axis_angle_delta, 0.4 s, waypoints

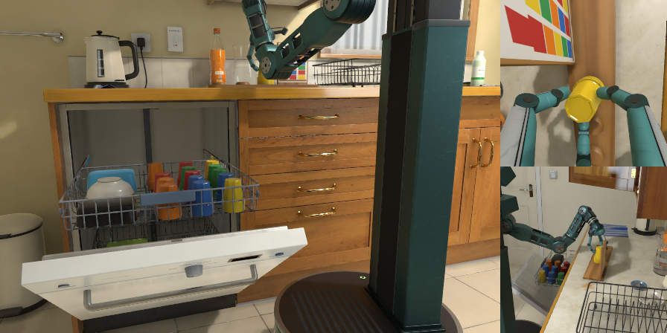R 214 -543 996, -14 -26 -95, 43 85 -30, 49, tips 0 -33 152, 28 16 153, -29 17 152. Base. Camera 440 983 890, -10 -98 -19, -99 11 -1

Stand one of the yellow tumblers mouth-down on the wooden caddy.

position: 0.2 0.3 2.7; rotation: -0.66 0.16 0.74 0.3; gripper: 6.3; thumb: 0.0 -0.9 0.0; index: 0.8 0.4 0.0; middle: -0.6 0.4 0.0
base: 0.0 0.0 0.0
